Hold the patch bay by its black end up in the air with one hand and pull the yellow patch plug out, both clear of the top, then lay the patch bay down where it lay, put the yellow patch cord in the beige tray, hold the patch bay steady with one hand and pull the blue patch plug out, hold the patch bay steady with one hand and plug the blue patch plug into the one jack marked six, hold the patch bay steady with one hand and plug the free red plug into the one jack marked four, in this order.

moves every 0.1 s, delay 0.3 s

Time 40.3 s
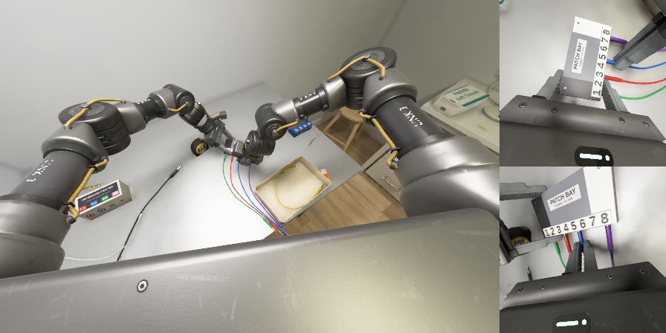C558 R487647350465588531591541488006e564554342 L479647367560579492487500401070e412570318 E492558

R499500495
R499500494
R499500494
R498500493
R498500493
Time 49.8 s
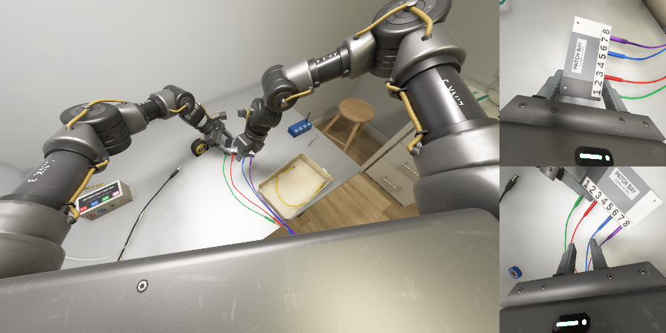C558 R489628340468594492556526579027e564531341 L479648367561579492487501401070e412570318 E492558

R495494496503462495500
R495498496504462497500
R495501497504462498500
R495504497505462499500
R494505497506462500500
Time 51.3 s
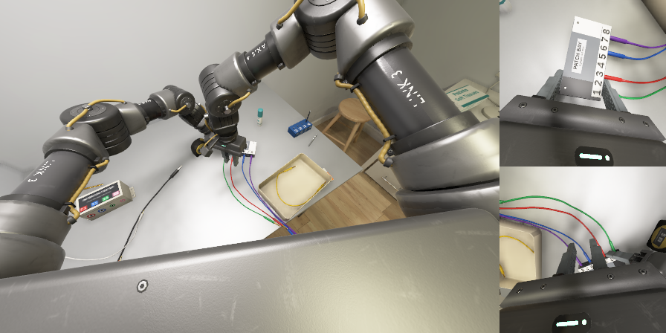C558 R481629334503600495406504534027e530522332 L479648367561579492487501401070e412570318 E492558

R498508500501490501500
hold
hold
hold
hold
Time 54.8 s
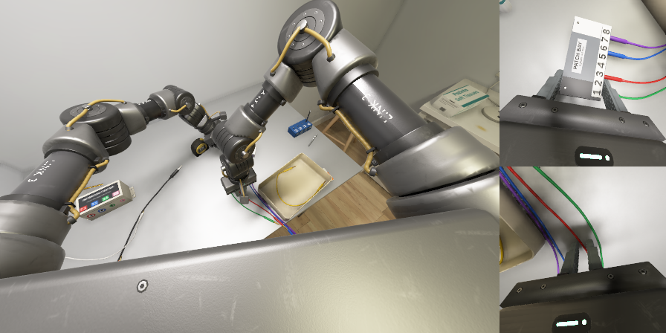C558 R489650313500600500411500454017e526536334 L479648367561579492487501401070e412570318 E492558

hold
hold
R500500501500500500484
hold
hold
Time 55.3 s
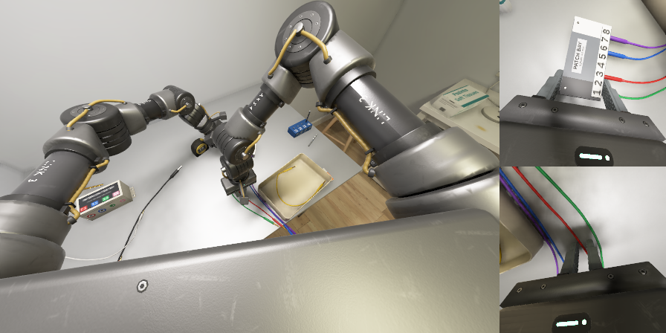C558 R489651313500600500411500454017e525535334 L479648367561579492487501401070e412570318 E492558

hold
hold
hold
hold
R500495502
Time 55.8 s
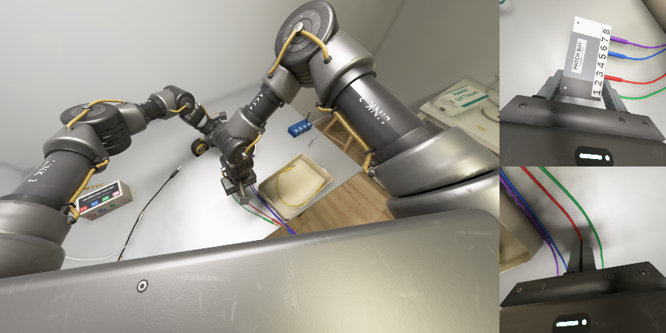C558 R489651313500600500411500454003e525535334 L479648367561579492487501401070e412570318 E492558

R499489504
R498479507
R496471510500501500500
R494466513500504500500
R490465516500509500500
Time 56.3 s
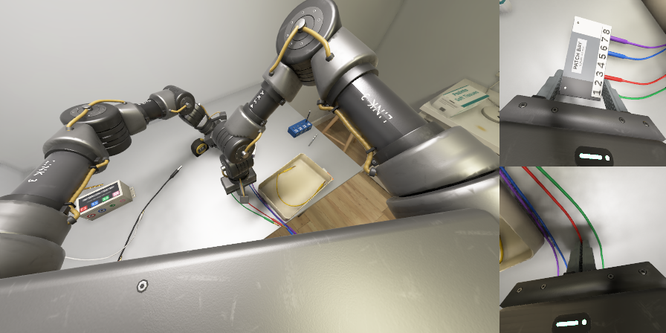C558 R489649313500600500411500454003e526534334 L479648367561579492487501401070e412570318 E492558

R486469517499514500500
R482474516499518500500
R481483513500520500500
R481491509500521500500
R481498503500521500500
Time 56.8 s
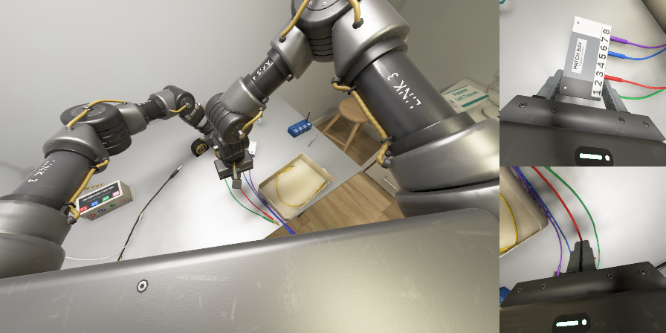C558 R486633319500600500407499463003e529521332 L479648367561579492487501401070e412570318 E492558

R481504499500520500500
R480514492501517500500
R480524487501513500500
R482532484500510500500e479536498
R485537484500507500500e484542500
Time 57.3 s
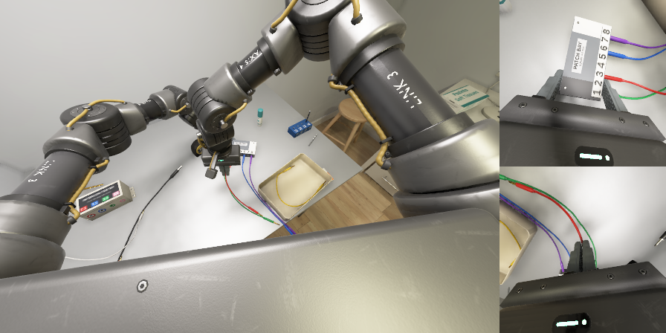C558 R475629322500600499400500500003e523523330 L479648367561579492487501401070e412570318 E492558

R490537488e492545503
R494533492e495539502
R497524496
R499515499
R500506501
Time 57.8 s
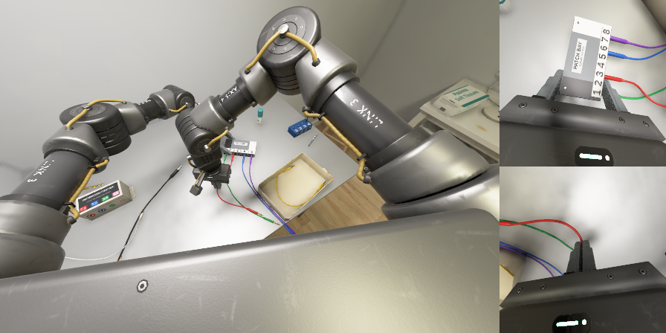C558 R468645315500600500401500513003e516542330 L479648367561579492487501401070e412570318 E492558

hold
hold
hold
hold
R500501500499500500515
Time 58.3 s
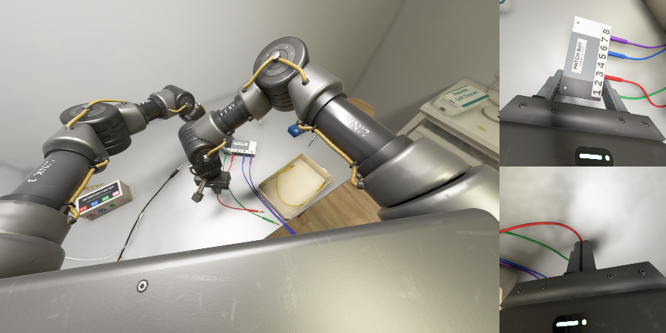C558 R468650314500600500401500513003e516546330 L479648367561579492487501401070e412570318 E492558

hold
hold
R500500501
R500500499
R501500496500499500500
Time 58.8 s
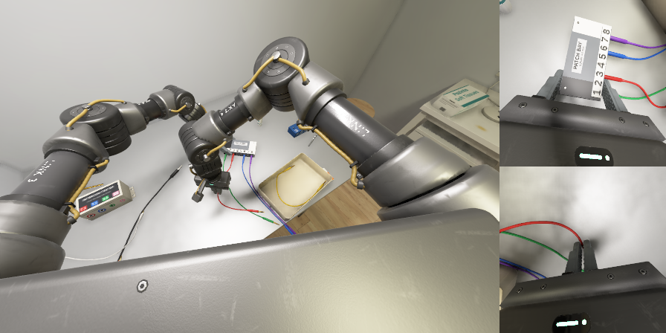C558 R468650314500600499401500513018e516546330 L479648367561579492487501401070e412570318 E492558

R502500489500497500500
R504500481500495500500e500507501
R504500474500494500500e498512500
R505501470500493500500e496512498
R505500468500493500500e495513497
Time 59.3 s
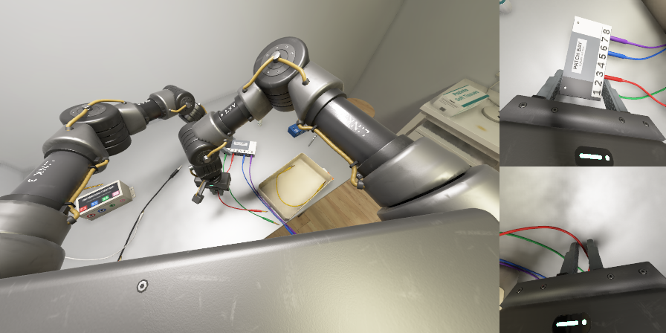C558 R468650311500600500401500511018e515546330 L479648367561579492487501401070e412570318 E492558

R506501466500492500500e494515496
R506500466500492500510e491512494
R506500465500491500500
R506500465500492500500
R506501465499492500500
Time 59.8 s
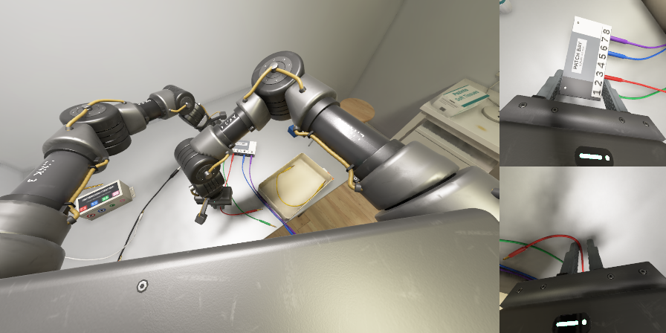C558 R471650298499600500400499500018e514551329 L479648367561579492487501401070e412570318 E492558

R505501471499493499500e488510491
R503500479499495500500e493515493
R502500488500497500500e498515497
hold
hold
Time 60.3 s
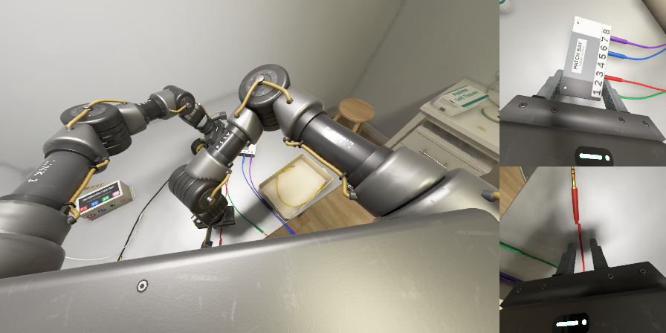C558 R474651280500600500401500485028e507557324 L479648367561579492487501401070e412570318 E492558

hold
hold
hold
R496500496e500513498
R493500491499500500500e500526495
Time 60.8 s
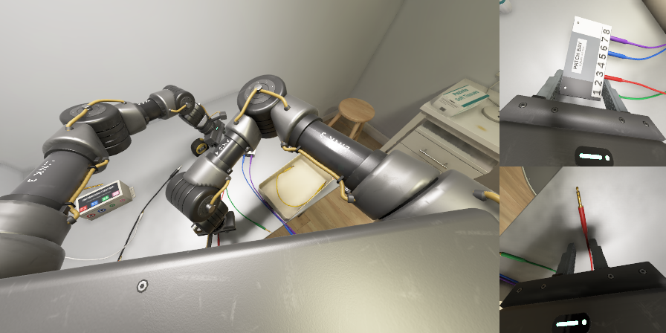C558 R474650278499600500401499484028e507559323 L479648367561579492487500401070e412570318 E492558

R494500484496500499500e500526495
R498500481493500498500
R500500481492500498500
R501499485494500499500
R501500492
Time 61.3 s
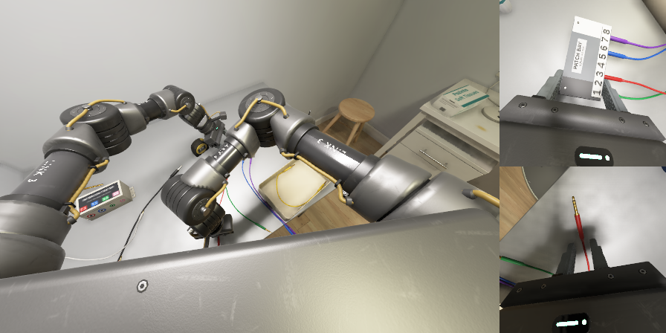C558 R472650275500600498401499484028e507566322 L479648367561579492487500401070e412570318 E492558

hold
hold
R500500500499500500472
hold
hold
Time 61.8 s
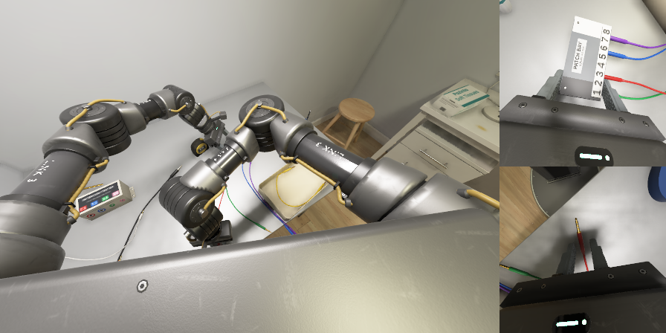C558 R473650268502599490401500484028e507568321 L479648367561579492487500401070e412570318 E492558

hold
hold
hold
R500500501
hold
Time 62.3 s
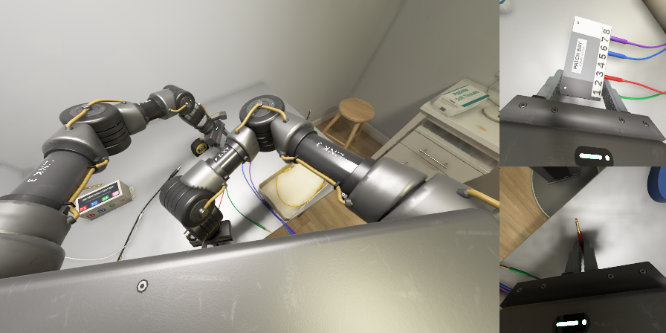C558 R473650268502599489401500484007e507568322 L479648367561579492487500401070e412570318 E492558

hold
R500489504500502499500e498485502
R501477508500505499500e499468506
R502469514499513498500e504454511
R504469518498521497500e510450513
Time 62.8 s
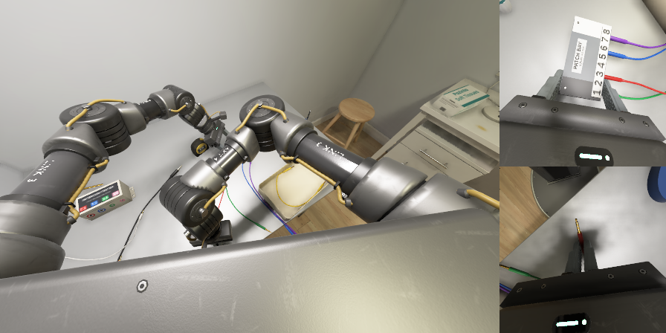C558 R473650268502599489401500484007e507568322 L479648367561579492487500401070e412570318 E492558

R505474522496529495500e518459515
R505482525495535494500
R505488526494538494500
R505489526495539494500
R505489526495538494500
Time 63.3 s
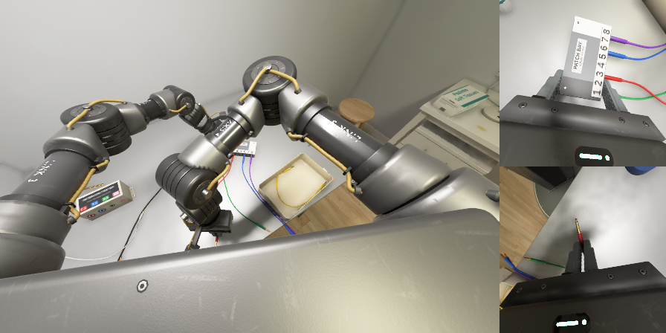C558 R474637276503599486401505516007e513548328 L479648367561579492487500401070e412570318 E492558

R505489526495538494500e529487512
R504488526495539494500e529484513
R504488526495539494500
R504489526495538494500
R504490527495538495500
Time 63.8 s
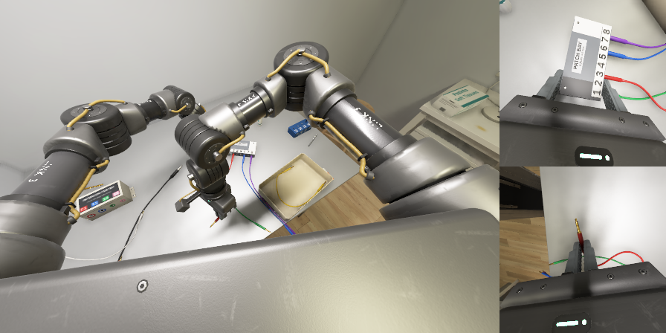C558 R476631288500597476432518571007e528545335 L479648367561579492487500401070e412570318 E492558

R503493527494538496500
R503497527494538498500
R502502527494538501500
R502504528495538503500
R501508528494538504500
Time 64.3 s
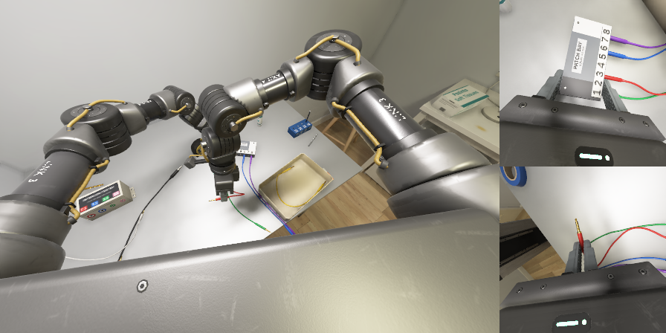C558 R478626300491595470485528595007e540546339 L479648367561579492487500401070e412570318 E492558

R501509528494539505500
R501511529495539506500
R502510529496538506500
R502511530495538506500
R503511531495539506500
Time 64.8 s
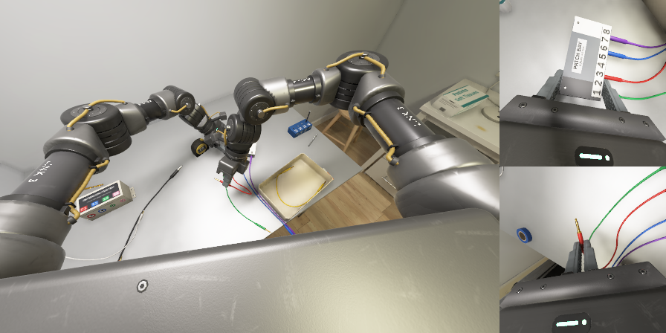C558 R479629314466591475548540578007e564558342 L479648367561579492487500401070e412570318 E492558

R503511531495538506500
R504510530495537505500
R504512529495534505500
R503514527496530505500
R503518524498524503500
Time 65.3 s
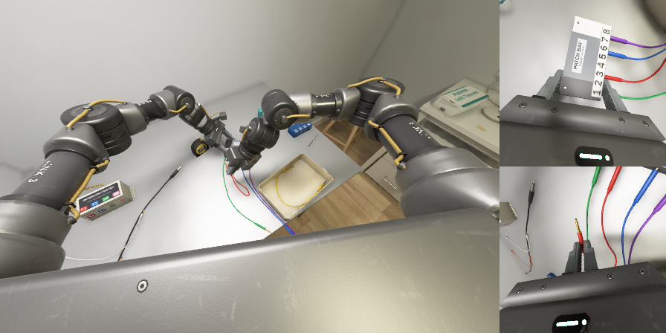C558 R480634328448585494579550536007e576568339 L479648367561579492487500401070e412570318 E492558

R503520520499517502500
R502522516500511502500
R502522513500506501500
R501518510500503501500
R501512506500502500500
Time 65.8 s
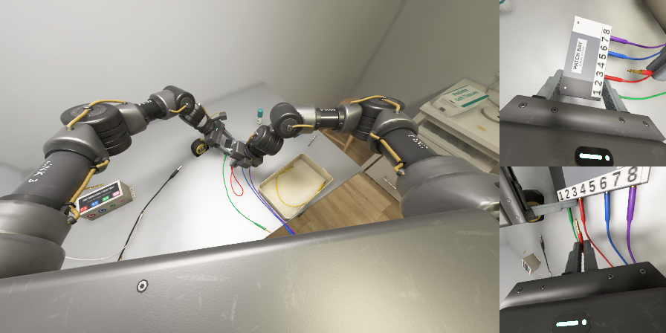C558 R481641340445582514582557495007e581578335 L479648367561579492487500401070e412570318 E492558

R501506503
hold
hold
hold
hold
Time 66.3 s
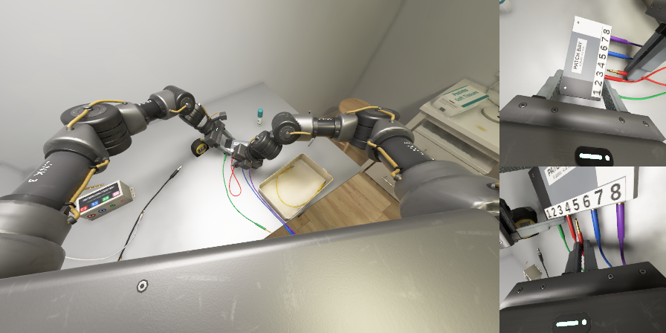C558 R482648344445581518581557489007e582583333 L479648367561579492487500401070e412570318 E492558

hold
hold
hold
R500500501
R501499502501500500500
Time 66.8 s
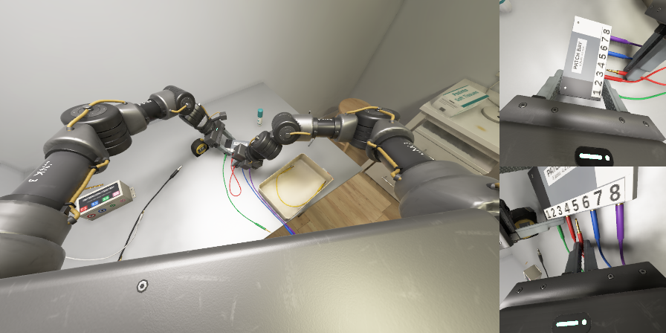C558 R482648344445581518581557489007e582583333 L479648367561579492487500401070e412570318 E492558

R501499504
R501500505
R501501507
R501501508 L500506498500501501500
R501500508 L500506497
R500500508 L500506497499502501500
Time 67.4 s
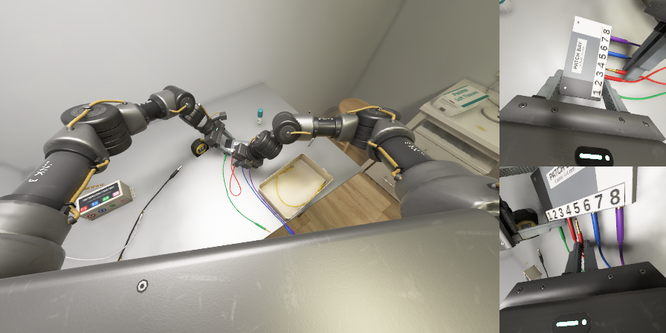C558 R482648345445581518581557490007e583583333 L479648367561579492487500401070e412570318 E492558

R500500508501501500500
R500500509 L500506496
R500500509 L500506495499502501500
R500500507
R500500507 L500506494499503501500
